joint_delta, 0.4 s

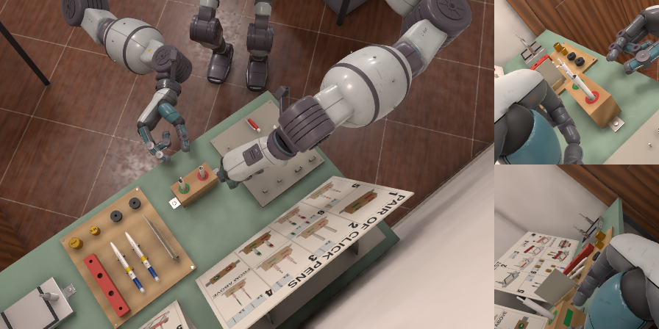R joints 65 30 -49 119 -30 -59 152, 797 -12 852, 74 67 -5, 67 -74 0, 17, tips 21 32 154, 23 84 155, 9 54 93. L joints 114 48 -69 92 92 -64 -17, 840 166 877, 2 -2 -100, -54 84 -3, 0, tips 24 -48 133, 28 -67 135, 8 -54 84. Torso joints 271. Base. Camera 1156 226 1838, -34 -5 -94, -17 99 0

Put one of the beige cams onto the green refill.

R500500500500501500500499t500500500i499500500m500501500 L545413497437509489493501t501497499i501502499m500500497 B500500500
